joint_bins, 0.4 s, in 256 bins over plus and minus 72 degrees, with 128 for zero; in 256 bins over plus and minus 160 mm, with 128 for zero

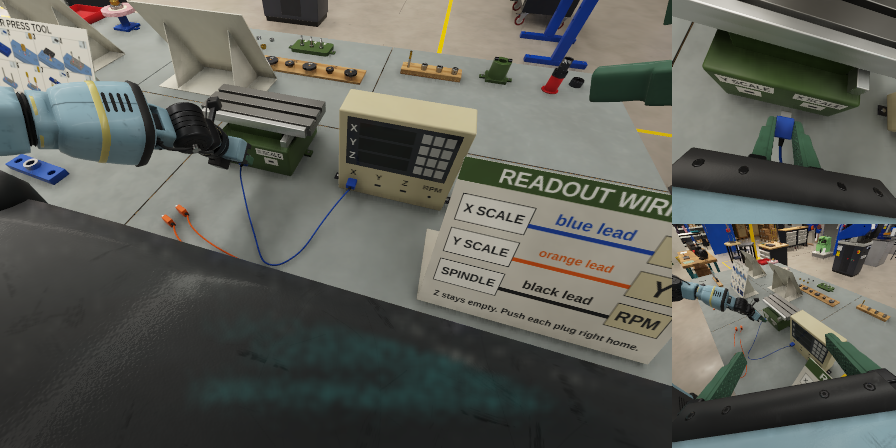R joints 80 48 -26 134 -91 78 17, 354 -125 492, 52 74 -44, 85 -50 16, 110. L joints 102 62 -123 93 -120 34 -127, 550 423 85, 57 0 -82, 1 -100 0, 23. Torso joints 520. Base. Head 17 54. Camera 77 22 575, 57 18 -80, 30 -95 0

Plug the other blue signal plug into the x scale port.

128 128 128 128 128 128 128 255 121 120 131 127 117 130 142 0 128 128 128 128 128 128
